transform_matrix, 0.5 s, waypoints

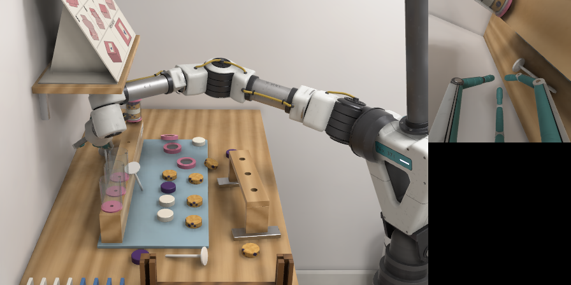R 643 -729 70, -6 -84 -55, 24 52 -82, 28, tips 0 -21 200, 18 10 200, -18 10 199. Base. Camera 1155 894 868, -46 -78 -43, -86 50 1
matrix: -0.969 0.239 -0.061 0.643 0.180 0.519 -0.836 -0.729 -0.168 -0.821 -0.546 0.070; gripper: 0.028; thumb: 0.000 -0.021 0.200; index: 0.018 0.010 0.200; middle: -0.018 0.010 0.199
base: 0.000 0.000 0.000

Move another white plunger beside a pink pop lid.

matrix: -0.753 0.507 -0.419 0.602 0.654 0.511 -0.558 -0.702 -0.069 -0.694 -0.717 0.032; index: 0.017 0.010 0.200
